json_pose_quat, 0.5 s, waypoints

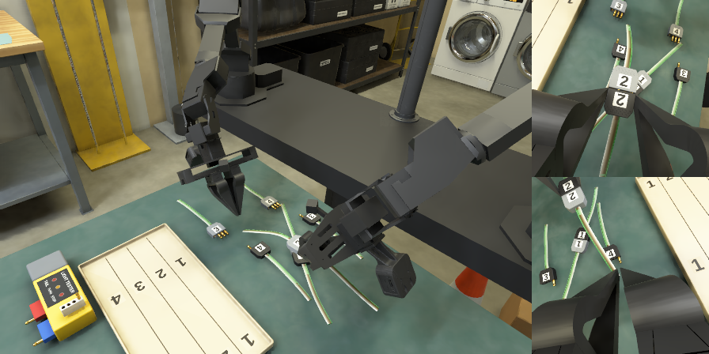R 470 9 71, 9 58 -81, 99 -16 -1, 3. L 447 173 77, 2 -52 -85, -100 -3 0, 31. Camera 790 403 518, -57 -57 -59, -71 70 2
{"right": {"position": [0.470, 0.009, 0.071], "rotation": [0.203, -0.724, -0.617, -0.232], "gripper": 0.003}, "left": {"position": [0.447, 0.173, 0.077], "rotation": [0.188, 0.690, -0.671, 0.194], "gripper": 0.031}}

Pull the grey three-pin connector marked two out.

{"right": {"position": [0.465, 0.011, 0.070], "gripper": 0.000}, "left": {"gripper": 0.022}}
